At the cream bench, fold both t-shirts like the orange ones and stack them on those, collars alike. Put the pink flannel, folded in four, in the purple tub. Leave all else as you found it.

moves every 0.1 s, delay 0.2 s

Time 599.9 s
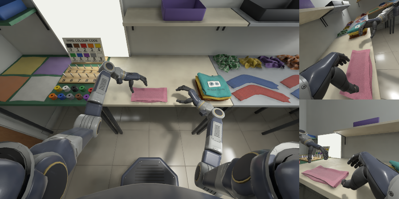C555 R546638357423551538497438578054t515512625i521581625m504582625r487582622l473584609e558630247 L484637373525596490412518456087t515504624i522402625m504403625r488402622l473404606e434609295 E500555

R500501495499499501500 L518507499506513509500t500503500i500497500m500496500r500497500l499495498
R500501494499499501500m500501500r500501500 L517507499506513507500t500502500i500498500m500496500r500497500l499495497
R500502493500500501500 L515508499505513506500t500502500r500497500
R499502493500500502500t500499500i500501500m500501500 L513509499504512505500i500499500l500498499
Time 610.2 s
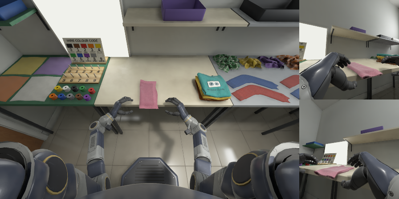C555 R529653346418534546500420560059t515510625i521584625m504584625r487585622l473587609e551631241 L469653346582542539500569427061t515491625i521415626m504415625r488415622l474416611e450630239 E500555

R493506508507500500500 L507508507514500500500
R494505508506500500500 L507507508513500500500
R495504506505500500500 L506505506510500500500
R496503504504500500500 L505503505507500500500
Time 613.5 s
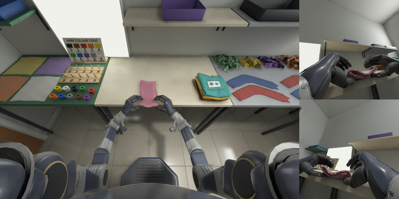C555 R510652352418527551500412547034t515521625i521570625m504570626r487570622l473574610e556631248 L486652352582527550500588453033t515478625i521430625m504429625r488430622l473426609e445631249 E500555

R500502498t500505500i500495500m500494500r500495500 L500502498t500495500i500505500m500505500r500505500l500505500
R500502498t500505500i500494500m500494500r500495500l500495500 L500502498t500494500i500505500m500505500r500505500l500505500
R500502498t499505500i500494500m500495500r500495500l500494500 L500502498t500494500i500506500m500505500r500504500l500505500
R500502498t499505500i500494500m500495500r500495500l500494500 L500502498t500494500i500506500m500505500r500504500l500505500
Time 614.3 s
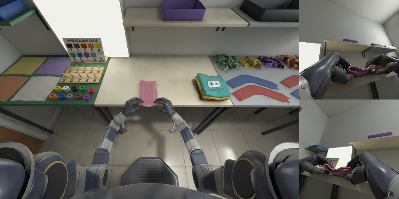C555 R510654351418527551500412547009t515534625i521558626m504558626r487558622l472560610e556631248 L486654351582527550500588453008t515465625i521442626m504442625r488442622l473439609e445631249 E500555

R500500499t502520493i499489497m501493498 Lt501485495
Rt502519492i500489496 Lt502482493i499510497
Rt502519492r500498500 Lt502481492i499510496m500505498
Rm500495498l500499500 Li499511496r500501499
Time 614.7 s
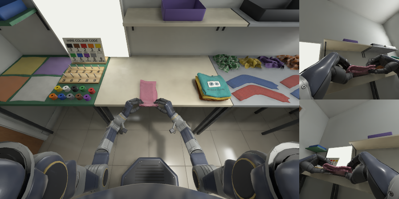C555 R510654351418527551500412547003t515537624i521555625m504555625r487552622l472553610e556631248 L486654351582527550500588453003t516461624i522444625m504443625r488447622l473446609e445631249 E500555

Ri499489496
Rt502520493m500494498
Lr500501500
Rt502520492r501498499l500499500
R500498498t502521492i498488495m500493497 L500498497
R500496495499500500500i498487495l500498500 L500496495499500500500
R500494492 L500494492
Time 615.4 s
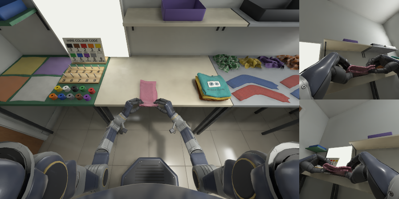C555 R510654351418527551500412547002t516538624i522555625m504555625r487550622l472552610e556631248 L486654351582527550500588453002t516461624i522444625m504443625r488448622l473446609e445631249 E500555

R500491489498500500500r500499500 L500492489498500500500
R500489487497500500500 L499489487497500500500
R500487486496500500500 L499486486496500500500
R500485486495500500500 L500485486495500500500
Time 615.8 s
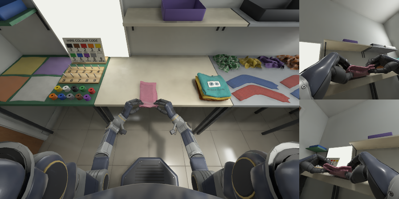C555 R510651347418528550500413549002t515538624i520555626m504555625r488549622l472550610e554631243 L486652347582528549500587451002t516461624i522444625m504443625r488448622l473446609e446631244 E500555

R500484487494500500500 L500484487494500500500
R500483489492500500500e485497481 L500483489492500500500t502481492
R500482489491500500500 L500483489491500500500
R501481490491500501500 L500482489490500500500
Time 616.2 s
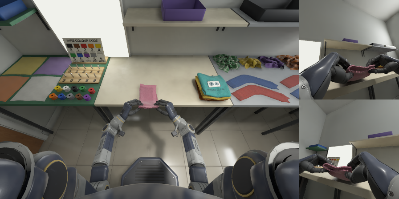C555 R510645342418533548500417557002t515538624i520555625m504555625r488549622l472550610e549630233 L486645342582532547500583444002t516461624i522444625m504443625r488448622l473446609e449630234 E500555

R500481490490500501500 L501481490490500500500m500506498
R500483492489500500500 L500482492490500500500
R500484494490500500500 L500484494490500500500e505497491
R501487495492500500500r500499500 L500487496492500500500r500501500l500501500
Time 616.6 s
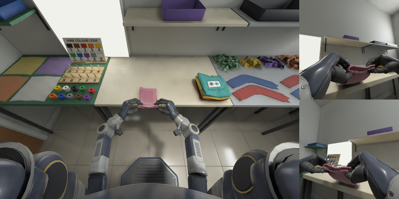C555 R510637338418539543501427568002t515538624i520555625m504555625r488549622l472550610e543628226 L486638338582539542500573432002t515461624i522445625m504443625r488448622l473446609e452628226 E500555

R500491496494500500500 L500491497494500499500
R500495498496500500500 L500494497496500499500
R500497499
hold
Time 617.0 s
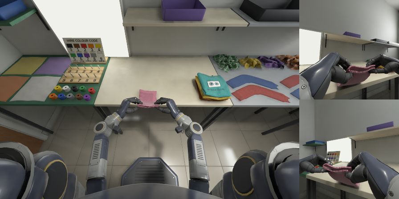C555 R510633336418544538501435576002t515537624i520555625m504555625r488549622l472550610e542627222 L486633336582543537500565424002t515461624i522445625m504443625r488449622l473447609e453627223 E500555

hold
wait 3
L500500498
hold
hold
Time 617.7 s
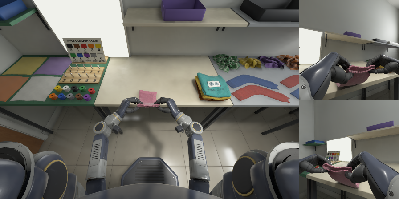C555 R510633336418544537500436577002t515537624i520555625m504555625r488548622l472550610e542627222 L486633336582544537500564423002t515461624i522445625m504443625r488449622l473447609e453627223 E500555

hold
R500497498498500500500 L500497499498501501500
R500494498496500500500 L500494499496500501500
R500491498493500500500 L500490498493500500500
R500490499491500500500 L500490498491500500500
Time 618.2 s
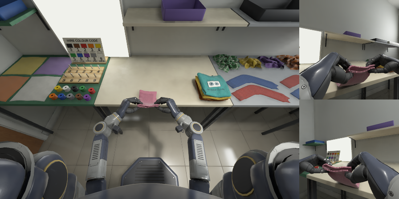C555 R510632336418544537501437577002t515537624i520555625m504555625r488548622l472550610e542627222 L486633336582545536499563423002t515461624i522445625m504444625r488449622l473447609e453627223 E500555

R499493501489500500500 L500493501489500500500
R499496504487500500500 L500497505487500500500
R499499509486500500500 L499498510486500500500
R500500514486500500500 L499499514486500500500
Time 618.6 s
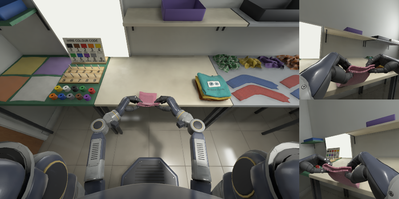C555 R510629336418549531501447585002t514537624i520555625m504554625r488548622l472550610e543627223 L486629336582549530499553415002t515461624i522445625m504444625r488449622l473447609e452627224 E500555

R500500516486500500500 L500500516486500500500
R500500516486500501500 L500501516486500500500
R500501515486501501500 L499501515486500500500
R500501514486500500500 L500501514486500500500
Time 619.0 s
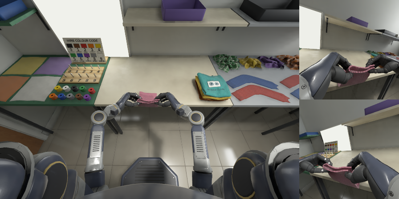C555 R510629341418554520500467594002t514537624i520555625m504554625r488548622l472550610e548629231 L486629341582554519499534406002t515461624i522445625m504444625r488449622l473447609e450630232 E500555

R500501513486500500500 L500501513486500500500
R500502512486500500500 L500502513486500500500
R500503512486500500500 L500503513486500500500
R500504512486500500500 L500504513486500501500
